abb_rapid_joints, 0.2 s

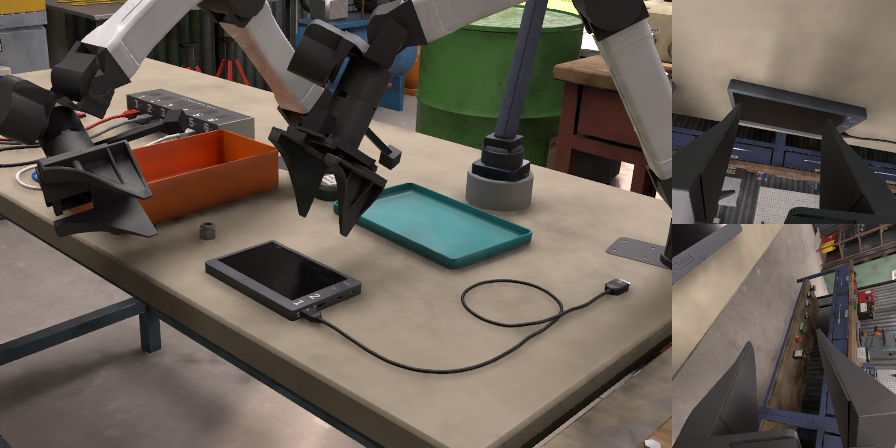R joints -7 40 85 23 25 45, 539 -191 99, 34 87 -36, 30 27 92, 58. L joints 59 30 84 41 113 43, 339 -84 56, 53 -13 -84, 19 98 -3, 75. Camera 1157 506 457, -76 -53 -38, -58 81 2
T_ROB_R: MoveAbsJ [-7.1,40.0,84.9,22.9,25.4,45.4], vmax, fine, tool0;
T_ROB_R: g_MoveTo 58.0;
T_ROB_L: MoveAbsJ [58.6,30.0,83.9,41.4,112.8,42.8], vmax, fine, tool0;
T_ROB_L: g_MoveTo 75.0;

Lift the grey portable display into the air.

T_ROB_R: MoveAbsJ [-6.6,48.9,80.3,8.0,18.4,56.3], vmax, fine, tool0;
T_ROB_L: MoveAbsJ [58.6,30.1,83.6,41.4,112.8,42.8], vmax, fine, tool0;
